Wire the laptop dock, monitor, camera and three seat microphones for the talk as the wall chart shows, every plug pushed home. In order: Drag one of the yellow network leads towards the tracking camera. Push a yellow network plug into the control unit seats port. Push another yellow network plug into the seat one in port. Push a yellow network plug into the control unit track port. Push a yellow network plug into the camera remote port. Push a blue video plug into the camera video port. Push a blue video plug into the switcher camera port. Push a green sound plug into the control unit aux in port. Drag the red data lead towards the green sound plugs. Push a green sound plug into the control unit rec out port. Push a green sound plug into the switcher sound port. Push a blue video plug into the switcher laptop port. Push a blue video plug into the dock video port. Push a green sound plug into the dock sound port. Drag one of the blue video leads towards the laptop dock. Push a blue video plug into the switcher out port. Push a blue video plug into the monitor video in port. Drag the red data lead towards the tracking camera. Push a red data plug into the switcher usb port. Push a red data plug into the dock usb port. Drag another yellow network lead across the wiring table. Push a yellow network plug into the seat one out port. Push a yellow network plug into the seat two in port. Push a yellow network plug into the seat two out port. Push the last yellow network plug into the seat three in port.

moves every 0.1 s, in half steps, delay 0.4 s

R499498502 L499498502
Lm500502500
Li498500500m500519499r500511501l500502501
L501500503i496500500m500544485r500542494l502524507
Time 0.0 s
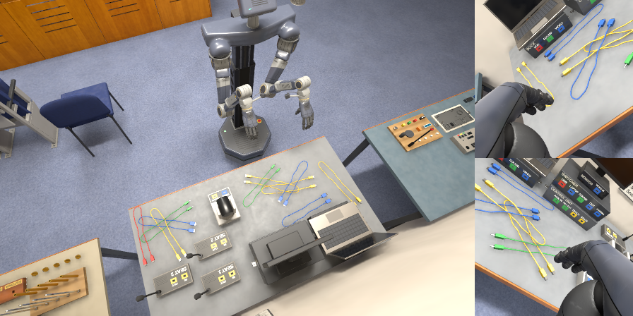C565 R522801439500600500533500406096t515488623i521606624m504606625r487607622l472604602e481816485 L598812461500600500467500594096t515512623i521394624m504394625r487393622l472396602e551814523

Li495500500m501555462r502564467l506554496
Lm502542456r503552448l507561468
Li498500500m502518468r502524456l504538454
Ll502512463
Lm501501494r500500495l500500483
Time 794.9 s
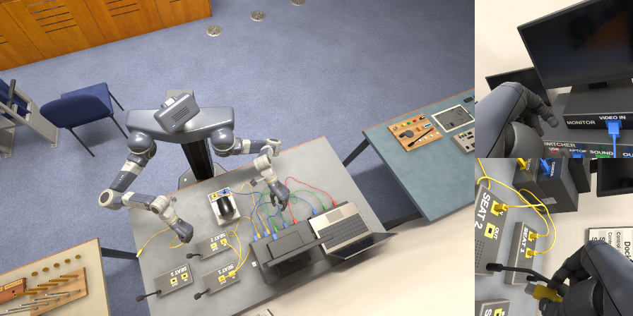C565 R437811284493577437599500489003t517535624i516560625m506545563r490543556l478542551e343795331 L550791321504588453426534558016t515475624i516431625m506457574r490460566l478461559e551809414

R568576500490478496500
R562592503496492499500t500513496i502487496e545544497
R547602504t500515495i503485495e538544504
R527592502t500517494i503482494
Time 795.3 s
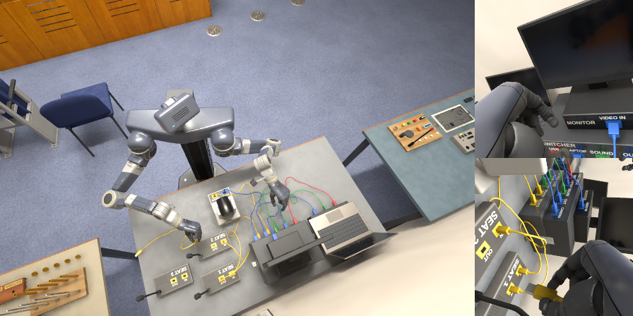C565 R452819285525564427595500532002t517535624i516560625m506545563r490543556l478542551e345805333 L550791321504588453426534558016t515475624i516431625m506457574r490460566l478461559e551809414

R510570501t501519493i504480492
R500542503i503480492
Rt500513496i502486495
Rt500508498i500491497
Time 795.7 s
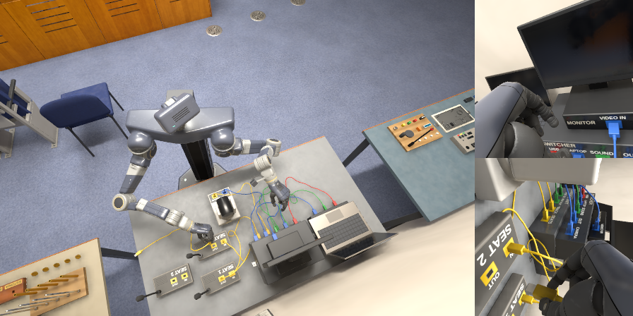C565 R464837285530562427592500538003t516535624i516561625m506545563r490543556l478542551e352813333 L550791321504588453426534558016t515475624i516431625m506457574r490460566l478461559e551809414

R499498501
hold
Rt500509497i501492497
R499504501496498501500
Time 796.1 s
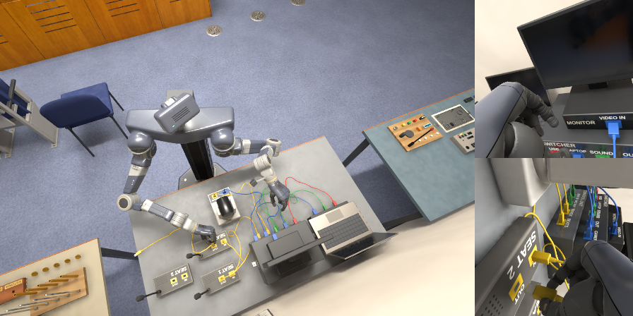C565 R465847285530561427592500538003t516535624i516560625m506545563r490543556l478542551e354818335 L550791321504588453426534558016t515475624i516431625m506457574r490460566l478461559e551809414

R501512501493498501500
R501514501492498500500
R501512501493498499500
R499510501
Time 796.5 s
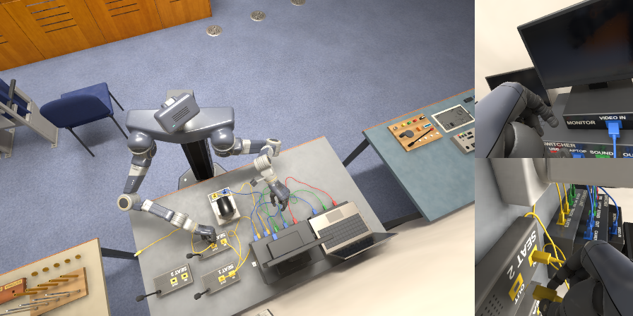C565 R466847285530562427592500538004t516534625i516560625m506545563r490543556l478542551e354818335 L550791321504588453426534558016t515475624i516431625m506457574r490460566l478461559e551809414

R499508501
R497508500
R499508501
R497506503
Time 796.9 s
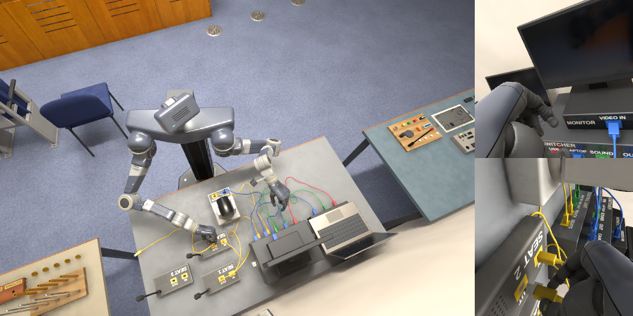C565 R466850285531558425592502540003t516534624i516561625m506545563r490543556l478542551e354820336 L550791321504588453426534558016t515475624i516431625m506457574r490460566l478461559e551809414

hold
Rt501510497i502490497
Rt501512496i502488496
Rt501511497
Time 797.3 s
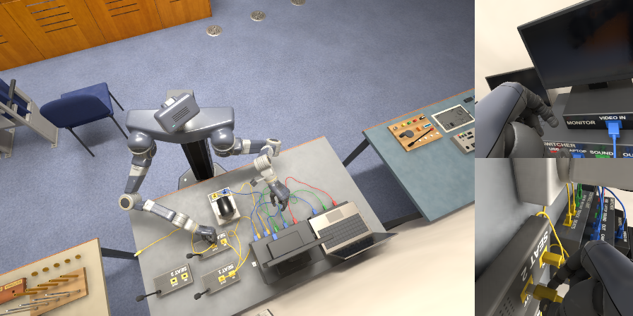C565 R466852284531557424592502540003t515534624i516561625m506545563r490543556l478542551e354821337 L550791321504588453426534558016t515475624i516431625m506457574r490460566l478461559e551809414

R499504501t502518494i503482494m500500501
R497510500t503524491i504476490
R496514499t504527488i505473487
R493514499t504529487i504469485
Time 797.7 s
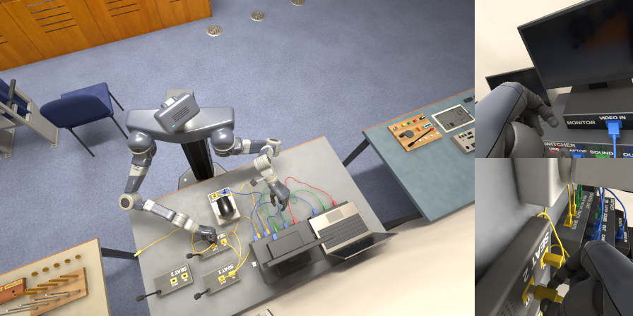C565 R466852285531557424592502540003t515534624i516561625m506545563r490543556l478542551e354821337 L550791321504588453426534558016t515475624i516431625m506457574r490460566l478461559e551809414

R489520497t504530486i503468483m500500499
R490520496
R492520494t507529486i506468484
R490522493i506469484
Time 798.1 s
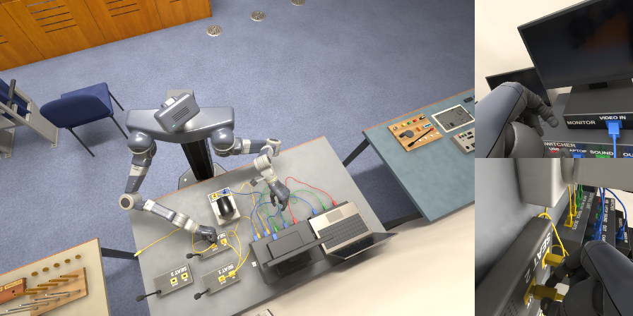C565 R466853284532557424592501540001t515536624i519561626m506545563r490543556l478542551e354821337 L550791322504588453426534558016t515475624i516431625m506457574r490460566l478461559e551809414

R490522493
R490522496
R490522496
Rt505529485
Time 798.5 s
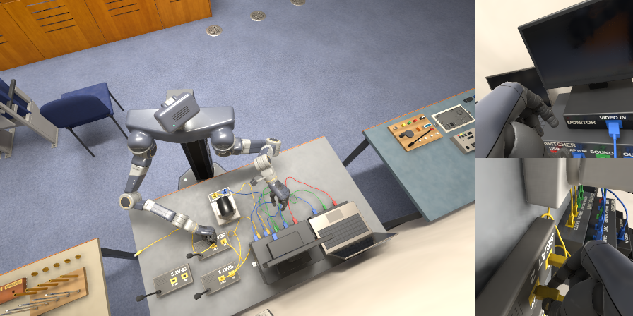C565 R466855284532557424592501540001t514536624i515561625m506545563r490543556l478542551e354822338 L550791322504588453426534557016t515475624i516431625m506457574r490460566l478461559e551809414

hold
hold
R494512497
R496504499
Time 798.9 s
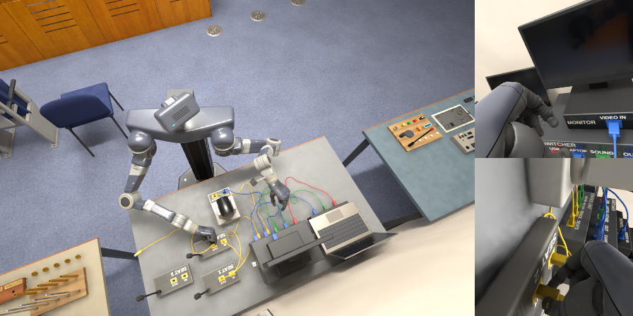C565 R465856284533556424592501540001t514538623i515562625m506545563r490543556l478542551e353822338 L550791322504588453426534557016t515475624i516431625m506457574r490460566l478461559e551809414

R497498500
R499494501
R499494501
hold
hold
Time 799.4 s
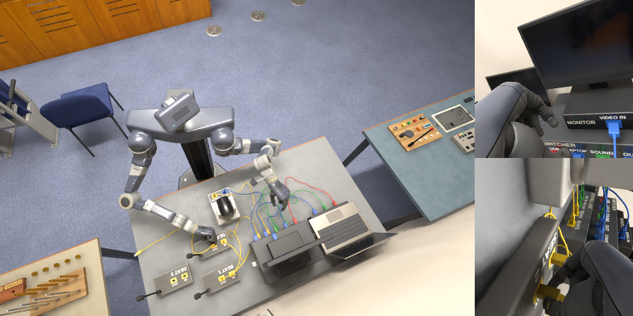C565 R465856284532557424592501540001t513538623i515562625m506545562r490543556l478542551e353822338 L550791321504588453426534558016t515475624i516431625m506457574r490460566l478461559e551809413

Rt502523490i504474489
Rt501517494i502481493
Rt500506498i500493498
Rt500499500i500501500
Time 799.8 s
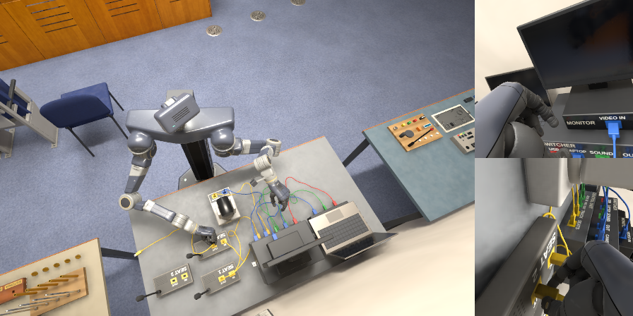C565 R465855284531558425592502540002t515537623i515562625m506545562r490543556l478542551e354822338 L550791321504588453426534558016t515475624i516431625m506457574r490460566l478461559e551809414

R497498500t501499500i501502500
Rt500497500i500503500
Rt500496500i500503500
Rt500491500i500506500m500499505r500498503l501498503
Ri500504500m500498507r501497504l500499503
Rt500495501i499501500m500499509r500499505l500499504
Rt500498501m500500506r500499503l500499502
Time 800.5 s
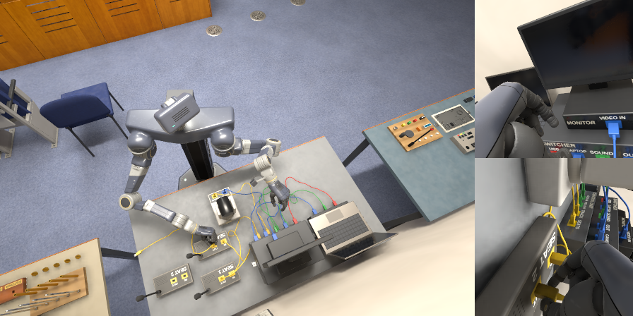C565 R465855284531557424592502540005t515535624i516565625m506545562r490543556l478542551e354822338 L550791321504588453426534558016t515475624i516431625m506457574r490460566l478461559e551809414

Rm500501504l501498504
Ri500499500m500500502r500500502
R499498504m500500502r500500502l501499503
R497496506r500500502
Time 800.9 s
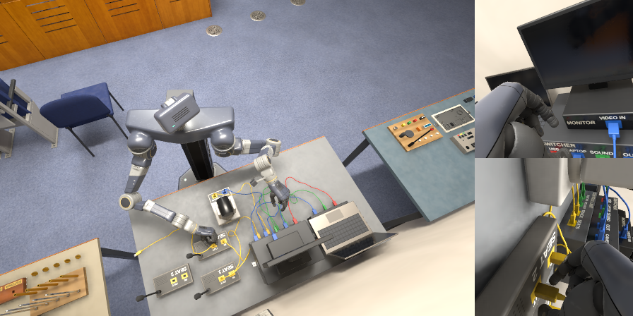C565 R465855284531557424592502540015t515526624i515570626m506543569r490541560l478541554e354822338 L550791321504588453426534558016t515475624i516431625m506457574r490460566l478461559e551809414

R494490508r500500502l500500502
R491480517r500500502
R489470523r500500502
R486454517
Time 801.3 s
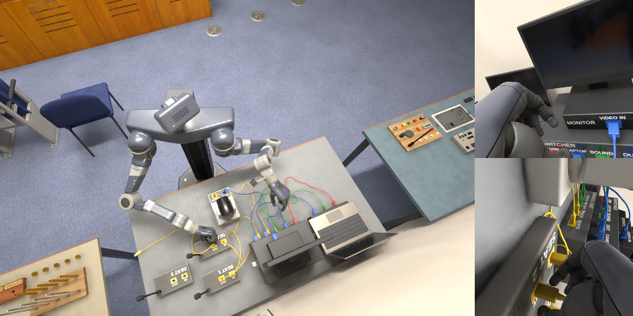C565 R465855284531557424592502540015t515526625i515569626m507543573r490540563l479539558e354822338 L550791321504588453426534558016t515475624i516431625m506457574r490460566l478461559e551809414

R479436510503502500500
R456418510511508500500e468460490
R433408515520518500500e455456497
R414408518524532499500e453466507
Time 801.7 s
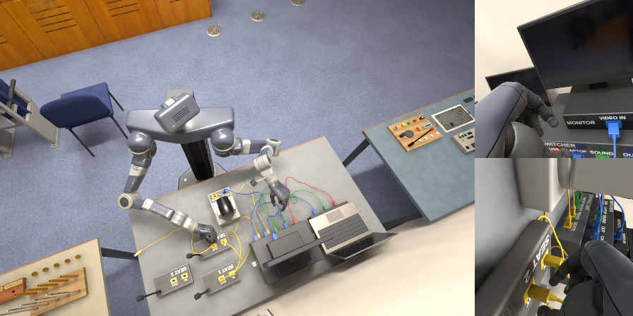C565 R464851287531557424592502540015t515526625i515568626m507543574r490540565l478539560e352822339 L550791321504588453426534558016t515475624i516431625m506457574r490460566l478461559e551809414

R405416521527542496500e456474513
R399426521528550494500
R397434518528554492500
R395440516528554489500
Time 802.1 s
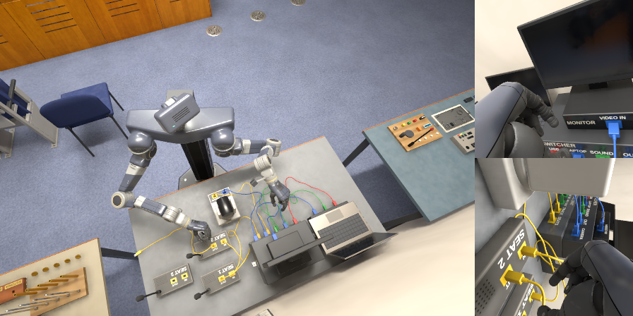C565 R455835289526563427594499533015t515526625i515568626m507543574r490540566l478539560e345815338 L550791321504588453426534558016t515475624i516431625m506457574r490460566l478461559e551809414

R395446516527554487500
R395452516524554485500e459480527
R395456516523556483500e457484531
R397460515520556480500e462492535
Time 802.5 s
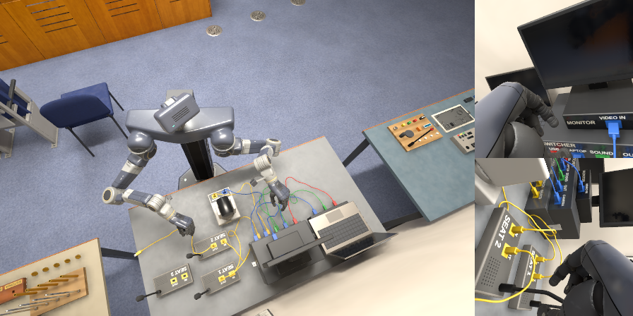C565 R433819294506576436600491498015t515526625i515568626m507543574r490540566l478539560e335811341 L550791321504588453426534558016t515475624i516431625m506457574r490460566l478461559e551809414

R397464515518554479500e462494541
R397466515516554476500e463498545
R395468516514556475500e467502547
R394472515511556475500e470506549
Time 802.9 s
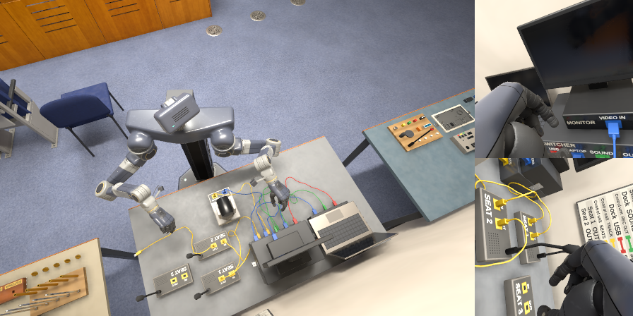C565 R410809298492587451589484458015t515526625i515568626m507543574r490540566l478539560e326808348 L550791321504588453426534558016t515475624i516431625m506457574r490460566l478461559e551809414

R394474515509554475500e473508552
R395476516504554473500e474512556
R395478516502554473500e479514555
R395480516499554473500e484516555
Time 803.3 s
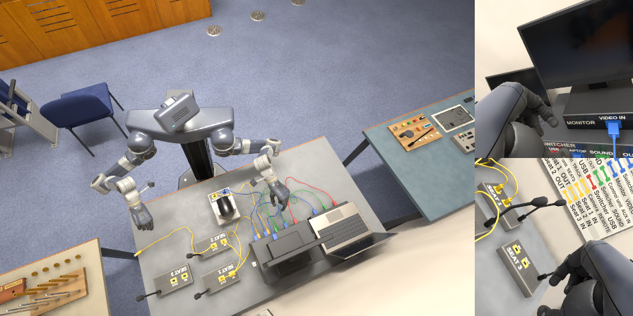C565 R388802301492594466561478424015t515526625i515568626m507543574r490540566l478539560e318808358 L550791321504588453426534558016t515475624i516431625m506457574r490460566l478461559e551809414

R395482516497554475500
R395484516494556475500
R394486518492556477500
R395488519489554477500e498520549
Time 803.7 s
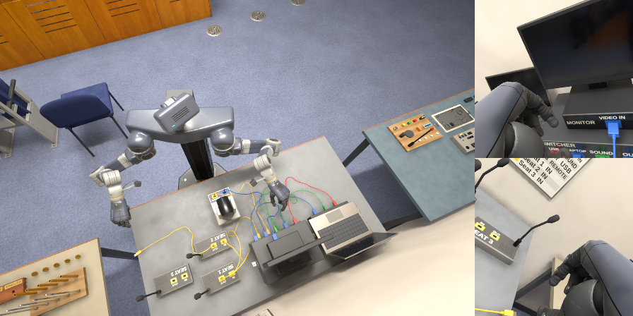C565 R366797305499596471521472406015t515526625i515568626m507543574r490540566l478539560e313811370 L550791321504588453426534558016t515475624i516431625m506457574r490460566l478461559e551809414

R397488518487554479500
R402490518485552482500
R412494517486548486500
R431496512490538490500
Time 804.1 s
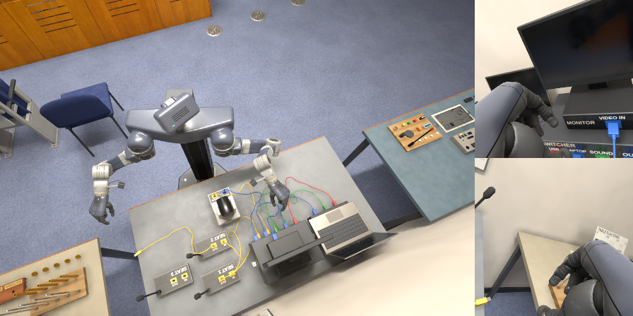C565 R343793308505594467476469408015t515526625i515568626m507543574r490540566l478539560e311815381 L550791321504588453426534558016t515475624i516431625m506457574r490460566l478461559e551809414

R449496508494524497500
R475496506499512501500
hold
R501498501500500500500
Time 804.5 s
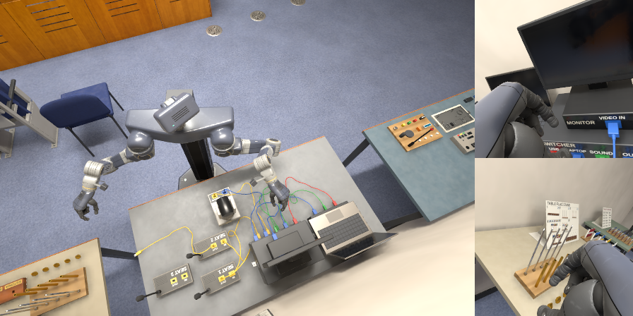C565 R322791311503589455439466428015t515526625i515568626m507543574r490540566l478539560e312820389 L550791321504588453426534558016t515475624i516431625m506457574r490460566l478461559e551809414

hold
hold
B498494496
B495484488
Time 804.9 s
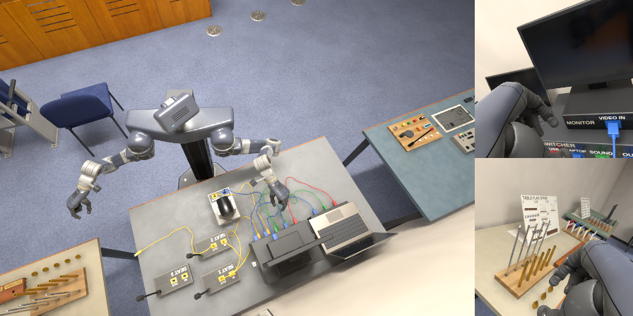C565 R315791312499588453431466437015t515526625i515568626m507543574r490540566l478539560e312820390 L550791321504588453426534558016t515475624i516431625m506457574r490460566l478461559e551809414

B492472480
R486504506 B489462473
B485453467
B482446462
B481442458
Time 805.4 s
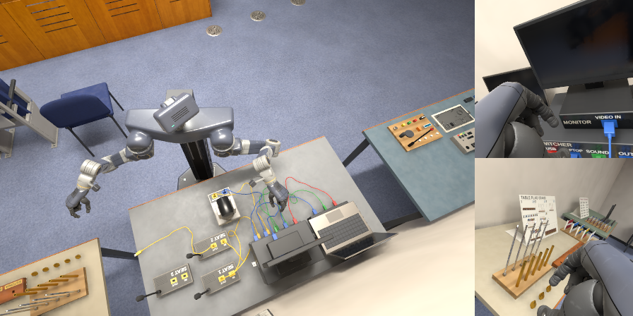C565 R312790314498588453430466438015t515526625i515568626m507543574r490540566l478539560e309820392 L547792320503588453426534559016t515475624i516431625m506457574r490460566l478461559e548809413

B480439456
B480439456
B481440457
B482444459
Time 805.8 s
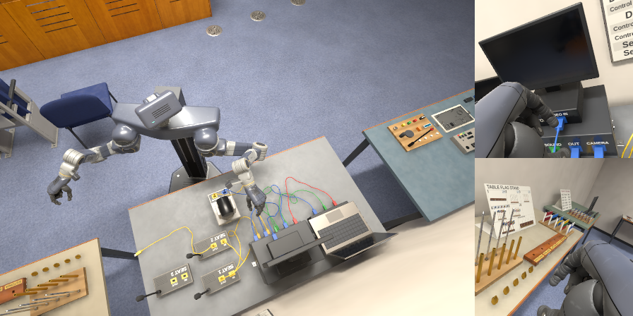C565 R281791332494588454424466445015t515526625i515568626m507543574r490540566l478539560e287821410 L516791315499588453433534566016t515475624i516431625m506457574r490460566l478461559e527809407

B483449463
B486457469
B490467476
B493478484
